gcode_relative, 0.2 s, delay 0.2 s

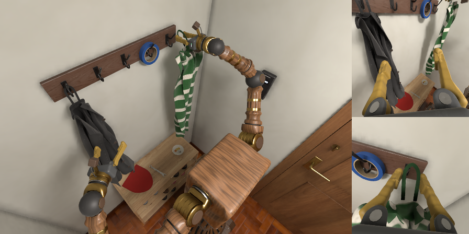R 574 -236 1699, 99 1 -16, 1 -100 0, 36. L 389 338 1526, 71 -69 -13, -64 -71 29, 100. Camera -28 393 2155, 44 -44 -79, -69 -72 1

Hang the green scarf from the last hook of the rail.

T1 G91 G1 X15.6 Y2.6 Z-2.2 A0.0 B0.0 C0.0 S0.1
